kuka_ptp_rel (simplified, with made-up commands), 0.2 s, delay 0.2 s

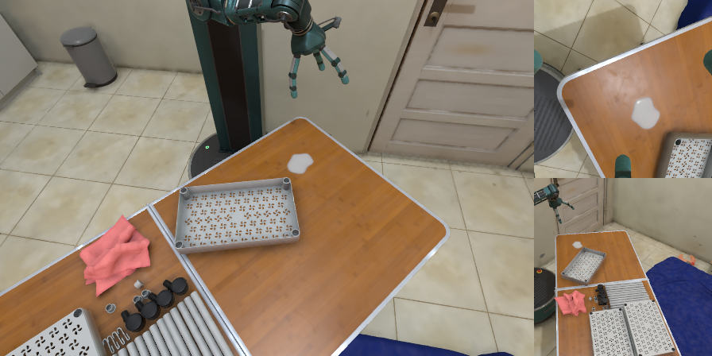R joints -63 -3 111 39 -101 66, 171 340 886, 15 39 -91, 99 -6 13, 148, tips 0 -84 153, 73 42 153, -73 42 153. Torso joints 765. Camera 904 305 1394, -58 -10 -81, -14 99 -3

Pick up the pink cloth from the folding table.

PTP_REL {A1 2.90, A2 -1.52, A3 1.20, A4 1.02, A5 0.54, A6 -0.55}
GRIP(132.7)
SET_thumb({thumb_x 0.0, thumb_y 12.0, thumb_z 0.0})
SET_index({index_x -10.0, index_y -6.0, index_z 0.0})
SET_middle({middle_x 10.0, middle_y -6.0, middle_z 0.0})
